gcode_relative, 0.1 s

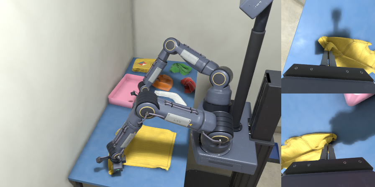R 541 -145 23, 12 24 -96, -43 -86 -27, 3. L 540 264 26, 11 -25 -96, 40 -88 27, 3. Base. Camera 163 1032 1159, 23 -76 -60, -96 -27 -3

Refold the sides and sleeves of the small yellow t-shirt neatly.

T1 G91 G1 X1.0 Y0.2 Z0.0 A0.3 B-0.1 C-0.2 S0.1
T2 G91 G1 X0.0 Y0.0 Z0.0 A0.0 B0.0 C0.0 S0.7
